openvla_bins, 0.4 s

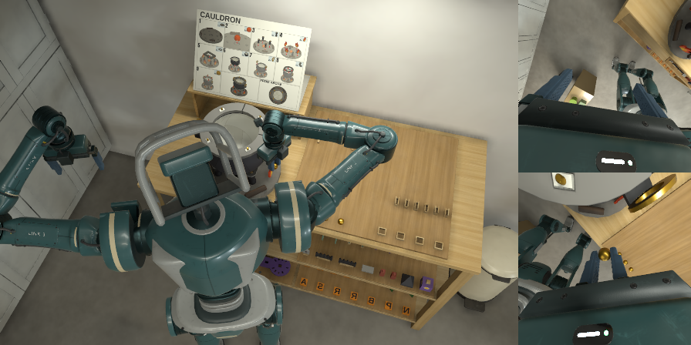R 50 -27 1486, 3 55 83, 67 -63 39, 21. L -514 -14 1307, 4 55 84, 99 -11 3, 110. Base. Camera 1469, -4 -55 -84

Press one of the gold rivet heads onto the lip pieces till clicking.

90 81 98 126 97 81 1 128 128 128 128 128 128 255 128 128 128
